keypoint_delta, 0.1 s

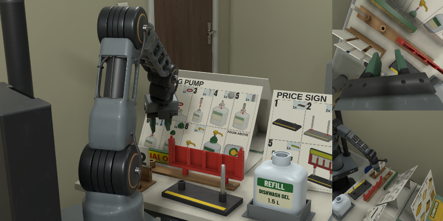R -29 481 1454, -7 94 33, 97 0 22, 36. Camera 663, -1 29 96, 100 2 0

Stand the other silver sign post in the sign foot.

R470508540490499493486500506
